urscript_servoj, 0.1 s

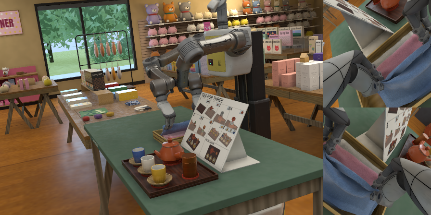R joints 75 14 -85 88 78 -58 -6, 531 153 78, -1 -29 -96, -9 95 -29, 3, tips 15 29 134, 24 48 133, 6 50 135, -11 51 132. L joints 85 39 -112 125 -110 78 13, 360 151 77, -1 -29 -96, -10 -95 29, 3, tips 16 -34 135, 26 -52 135, 8 -55 137, -12 -52 132. Torso joints 789. Base. Camera 1191 1855 593, -34 -92 -21, -92 37 -11
servoj([1.3118, 0.2440, -1.4816, 1.5446, 1.3696, -1.0151, -0.0993]) # right
rq_move(246) # right
set_thumb([0.015, 0.029, 0.134]) # right
set_index([0.024, 0.048, 0.133]) # right
set_middle([0.006, 0.050, 0.135]) # right
set_ring([-0.011, 0.051, 0.132]) # right
servoj([1.4873, 0.6771, -1.9470, 2.1898, -1.9228, 1.3552, 0.2222]) # left
rq_move(248) # left
set_thumb([0.016, -0.034, 0.135]) # left
set_index([0.026, -0.052, 0.135]) # left
set_middle([0.008, -0.055, 0.137]) # left
set_ring([-0.012, -0.052, 0.132]) # left
set_torso([0.789])
set_base([0.000, 0.000, 0.0000])

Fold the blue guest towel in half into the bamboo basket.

servoj([1.3292, 0.1739, -1.4987, 1.4679, 1.3723, -1.0439, -0.0959]) # right
rq_move(255) # right
set_thumb([0.020, 0.071, 0.116]) # right
set_index([0.019, 0.029, 0.123]) # right
set_middle([0.006, 0.039, 0.129]) # right
set_ring([-0.011, 0.052, 0.131]) # right
servoj([1.4632, 0.7429, -1.9674, 2.2153, -1.9884, 1.3068, 0.2031]) # left
rq_move(255) # left
set_thumb([0.022, -0.078, 0.114]) # left
set_index([0.018, -0.030, 0.123]) # left
set_middle([0.006, -0.039, 0.128]) # left
set_ring([-0.012, -0.051, 0.132]) # left
